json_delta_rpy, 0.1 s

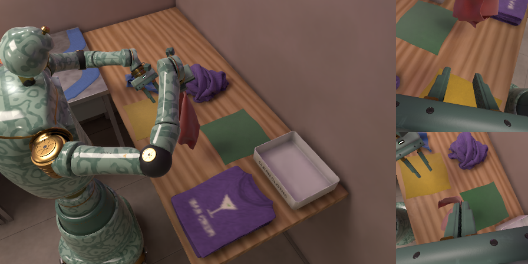R 533 -99 1201, 35 48 -81, 94 -16 31, 2. L 485 95 998, 28 -64 -72, -96 -25 -14, 40. Base. Camera 207 -928 1984, 27 59 -77, 89 -45 -3

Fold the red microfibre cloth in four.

{"right": {"grip": 0.04}, "left": {"position": {"x": -4.7, "y": -6.5, "z": 1.2}, "rotation": {"roll": -1.4, "pitch": -0.3, "yaw": 3.6}}}
